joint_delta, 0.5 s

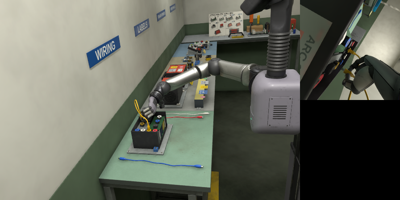R joints 91 52 77 86 -14 -36 -159, 606 -71 973, 79 46 -40, -50 87 0, 1, tips 14 29 90, 16 46 91, 6 38 53, -8 36 47. Torso joints 745. Base. Camera 236 927 1523, 27 -87 -40, -96 -24 -12

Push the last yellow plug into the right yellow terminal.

R467494518481521491472499t503521487i505482486m500500500r500500500
